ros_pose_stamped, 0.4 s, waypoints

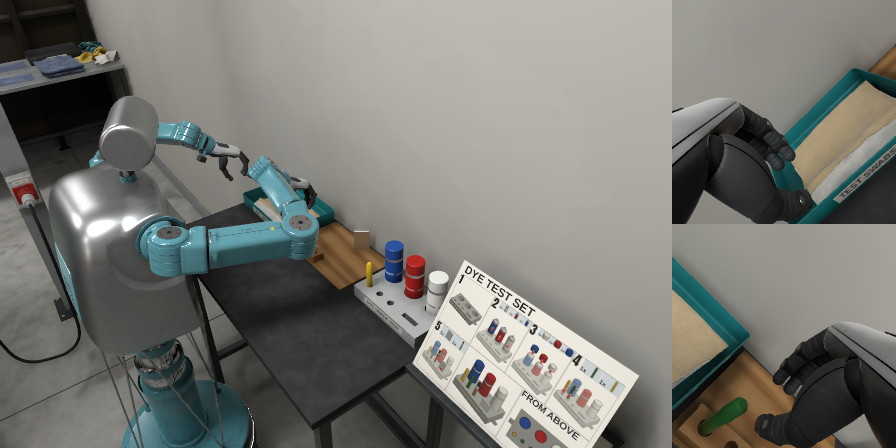R 537 -44 160, 8 0 -100, 100 5 8, 34, tips 15 22 124, 21 71 125, 4 71 125. L 459 230 191, 14 -1 -99, -99 9 -14, 33, tips 15 -23 124, 21 -71 125, 4 -71 125. Base. Camera -149 -1219 1038, 47 67 -57, 80 -60 -4
right_pose: {position: {x: 0.5373, y: -0.0442, z: 0.1596}, orientation: {x: 0.690, y: 0.723, z: 0.028, w: 0.030}}
right_gripper: {position: 0.0336}
right_thumb: {thumb_x: 0.0153, thumb_y: 0.0225, thumb_z: 0.1243}
right_index: {index_x: 0.0210, index_y: 0.0710, index_z: 0.1251}
right_middle: {middle_x: 0.0042, middle_y: 0.0712, middle_z: 0.1255}
left_pose: {position: {x: 0.4595, y: 0.2300, z: 0.1913}, orientation: {x: -0.673, y: 0.737, z: -0.050, w: 0.047}}
left_gripper: {position: 0.0328}
left_thumb: {thumb_x: 0.0149, thumb_y: -0.0229, thumb_z: 0.1241}
left_index: {index_x: 0.0210, index_y: -0.0706, index_z: 0.1252}
left_middle: {middle_x: 0.0044, middle_y: -0.0708, middle_z: 0.1249}
base: {forward: 0.0000, left: 0.0000, turn_left: 0.000}

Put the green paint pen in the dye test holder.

right_pose: {position: {x: 0.5331, y: -0.0248, z: 0.1203}, orientation: {x: 0.706, y: 0.707, z: 0.028, w: 0.031}}
right_gripper: {position: 0.0334}
right_thumb: {thumb_x: 0.0152, thumb_y: 0.0226, thumb_z: 0.1243}
right_index: {index_x: 0.0210, index_y: 0.0714, index_z: 0.1250}
right_middle: {middle_x: 0.0042, middle_y: 0.0715, middle_z: 0.1254}
left_pose: {position: {x: 0.4595, y: 0.2299, z: 0.1912}, orientation: {x: -0.673, y: 0.737, z: -0.050, w: 0.047}}
left_gripper: {position: 0.0331}
left_thumb: {thumb_x: 0.0149, thumb_y: -0.0230, thumb_z: 0.1241}
left_index: {index_x: 0.0207, index_y: -0.0705, index_z: 0.1252}
left_middle: {middle_x: 0.0044, middle_y: -0.0707, middle_z: 0.1249}
base: {forward: 0.0000, left: 0.0002, turn_left: 0.000}
